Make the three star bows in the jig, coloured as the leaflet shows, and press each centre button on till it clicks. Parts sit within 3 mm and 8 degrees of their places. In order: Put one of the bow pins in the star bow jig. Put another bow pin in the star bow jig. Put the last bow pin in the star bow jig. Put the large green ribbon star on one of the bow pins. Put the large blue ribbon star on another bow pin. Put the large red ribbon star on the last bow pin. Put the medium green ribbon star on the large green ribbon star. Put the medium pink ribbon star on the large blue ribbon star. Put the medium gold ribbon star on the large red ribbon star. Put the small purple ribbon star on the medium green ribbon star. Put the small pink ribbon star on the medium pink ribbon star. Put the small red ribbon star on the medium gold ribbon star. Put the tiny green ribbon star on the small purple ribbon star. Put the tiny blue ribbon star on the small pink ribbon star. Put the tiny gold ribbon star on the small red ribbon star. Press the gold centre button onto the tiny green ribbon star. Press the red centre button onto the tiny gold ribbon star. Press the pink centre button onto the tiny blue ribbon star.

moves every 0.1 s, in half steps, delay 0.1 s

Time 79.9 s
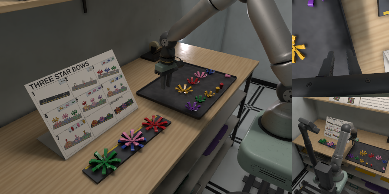C533 R528643503500600500423500436024e586528463

R553502589500508498500e524508542
R553508589500508500500e527512544
R553514587502508500500
R546526576502506500500
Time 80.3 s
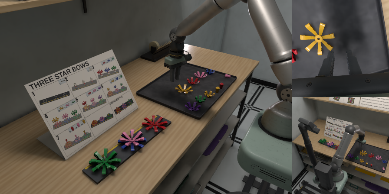C533 R539645520500600500419500441024e591531472

R539538562500504500500
R524540540500504500500
R510536517
R502520504
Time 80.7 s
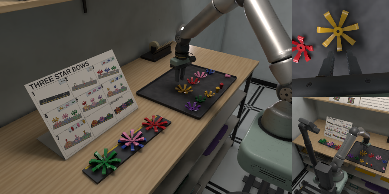C533 R545653530500600500418500443024e591536479

hold
hold
R500518498
R500534498
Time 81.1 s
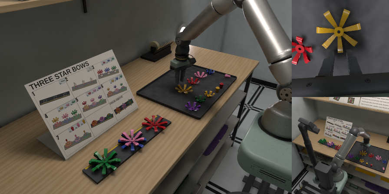C533 R545656530500600500418500443024e590537480

R500536500
R500528500
R500516500
R500506500
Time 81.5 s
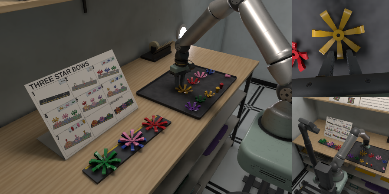C533 R545662530500600500418500443024e588540482

hold
R500500500500500500482
hold
hold
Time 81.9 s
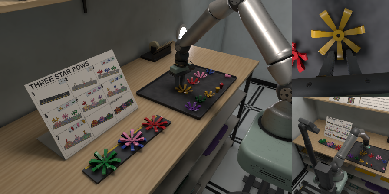C533 R545662530500600500418500443012e588540482

hold
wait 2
R500478500
R498454496
R490432481500498500500
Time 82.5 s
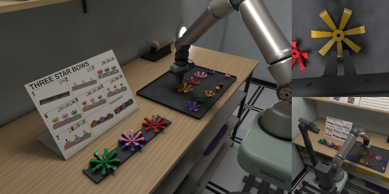C533 R545657529500600500418500443011e590537480

R478424460500494500500
R465436437500492500500
R456456420500490500500
R451476413500490500500
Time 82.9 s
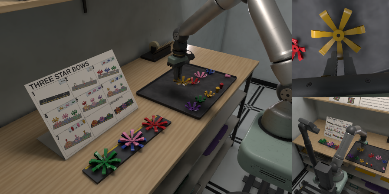C533 R537643517500600501421500438011e591529469

R450488409500488500500
R448496407498488498500
R448498407498488500500
R448500407500486500500
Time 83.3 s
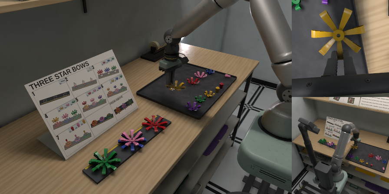C533 R526642496500600500427500431011e587526460

R450500407500486500500
R448500407500488500500
R448500409500488500500
R448504407498488500500e473506477
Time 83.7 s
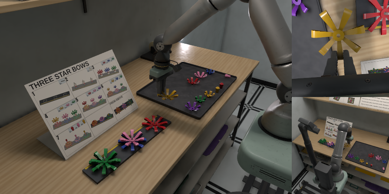C533 R514641475500600501435501424011e581526453

R450506409498488500500e472510479
R455512412500490500500e469514475
R460518422500492500500
R473524449
